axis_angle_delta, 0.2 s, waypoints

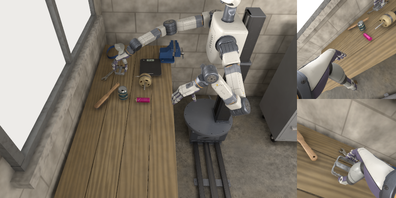R 772 65 69, 8 29 -95, 100 -4 7, 67, tips 15 6 125, 21 87 125, 4 88 125, -13 88 121, -28 84 109. L 342 512 214, 0 0 -100, -100 0 0, 96, tips 15 12 123, 21 -106 124, 4 -106 125, -13 -107 122, -28 -104 102. Base. Camera 502 1371 1076, 3 -70 -71, -100 -4 0

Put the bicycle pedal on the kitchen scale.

right position: -12.3 -5.2 2.4; rotation: 0.16 0.74 0.65 0.2; gripper: 5.2; thumb: 0.0 2.2 -0.2; index: -0.1 -1.2 -0.1; middle: 0.0 -0.7 -0.1; ring: 0.0 -0.3 0.0
left position: 0.0 0.0 0.0
base: 0.0 -0.1 0.0
